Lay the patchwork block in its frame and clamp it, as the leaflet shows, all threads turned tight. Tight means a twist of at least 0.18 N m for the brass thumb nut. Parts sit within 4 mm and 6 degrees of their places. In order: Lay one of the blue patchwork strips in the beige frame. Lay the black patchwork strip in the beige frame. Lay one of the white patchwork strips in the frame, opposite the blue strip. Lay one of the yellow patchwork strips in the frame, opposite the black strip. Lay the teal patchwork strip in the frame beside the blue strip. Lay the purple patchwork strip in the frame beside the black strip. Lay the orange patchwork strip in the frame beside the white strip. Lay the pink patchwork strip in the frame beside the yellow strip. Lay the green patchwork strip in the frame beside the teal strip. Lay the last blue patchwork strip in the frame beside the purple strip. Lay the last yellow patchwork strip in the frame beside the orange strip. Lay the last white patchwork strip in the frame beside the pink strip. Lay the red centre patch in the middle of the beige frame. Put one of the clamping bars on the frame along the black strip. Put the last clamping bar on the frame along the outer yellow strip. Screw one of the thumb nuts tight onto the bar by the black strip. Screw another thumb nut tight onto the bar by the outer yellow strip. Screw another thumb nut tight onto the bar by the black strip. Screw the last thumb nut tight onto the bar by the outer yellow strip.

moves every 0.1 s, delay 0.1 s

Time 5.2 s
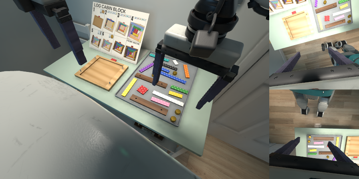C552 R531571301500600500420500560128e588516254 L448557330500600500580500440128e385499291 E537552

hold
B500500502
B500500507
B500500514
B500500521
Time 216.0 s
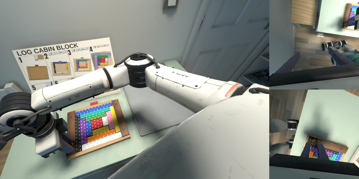C548 R439627285500600500460500592025e506559318 L392562213500600500582500557128e409506141 E466548

R500500500500555500500
R500500500500556500500
R500500500500556500500
R500500500500555500500
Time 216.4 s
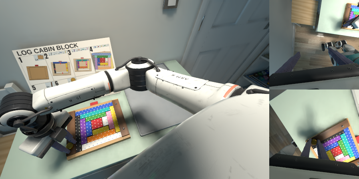C548 R439627285500600500541500591025e507562318 L392562213500600500582500557128e409506141 E466548

R500500500500555500500e500512495
R500500500500555500500
R500500500500556500500
R500500500500556500500
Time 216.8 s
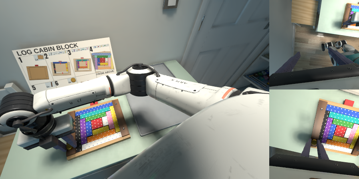C548 R439627285500600500595500531025e507567316 L392562213500600500582500557128e409506141 E466548

R500500500500555500500
R500500500500555500500
R500501500500552500510
R500500500500532500509
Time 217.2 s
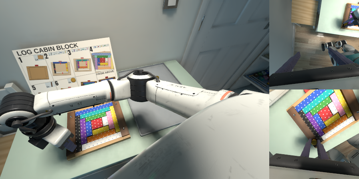C548 R439627285500600500587500450025e507572314 L392562213500600500582500557128e409506141 E466548

R500500500500511500500
hold
hold
hold
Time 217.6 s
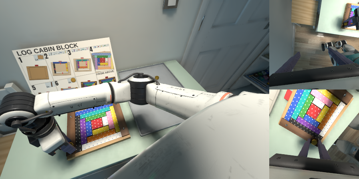C548 R439627285500600500569500428034e507573313 L392562213500600500582500557128e409506141 E466548

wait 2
R500500500500479500500
R500500500500457500500
R500500501500449500500
R500500500500448500500
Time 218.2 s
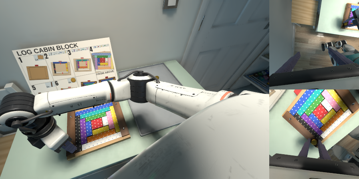C548 R439627285500600500588500453034e507571314 L392562213500600500582500557128e409506141 E466548

R500500500500448500500e500493504
R500500500500449500500
R500500500500449500500
R500500500500448500500
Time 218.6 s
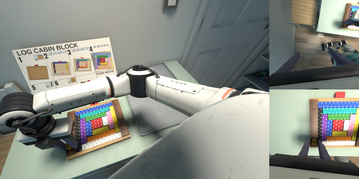C548 R439627285500600500596500528034e507567316 L392561213500600500582500557128e409505141 E466548

R500500500500448500500
R500500500499449500500
R500500500499449500500
R500500500500448500500
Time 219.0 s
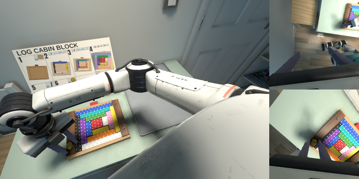C548 R439627285500600500548500587034e506563318 L392561213500600500582500557128e409505141 E466548

R500499500500448500500
R500500500500448500500
R499500500500449500500
R500500500500449500500
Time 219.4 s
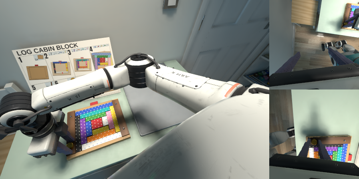C548 R439627285500600500473500596034e506559319 L392561213500600500582500557128e409505141 E466548

R500500500500448500500
R500500500500448500500
R500500500500449500500
R500500500500449500500
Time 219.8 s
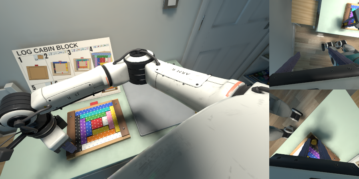C548 R439627285500600500413500549034e506556319 L392561213500600500582500557128e409505141 E466548

R500500500500448500500
R500500500500448499500e500497500
R500500500500448499500
R500500499500452500500
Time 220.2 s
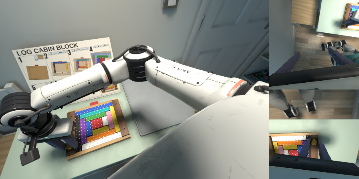C548 R439627285500600500403500474034e505554319 L392561213500600500582500557128e409505141 E466548

R500500500500470500500
hold
hold
R500500500500500500466
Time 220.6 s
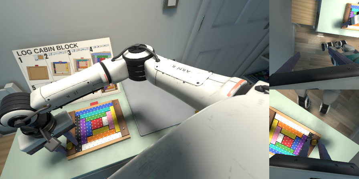C548 R439627285500600500425500434034e505553319 L392562213500600500582500557128e409506141 E466548

hold
hold
hold
hold
hold
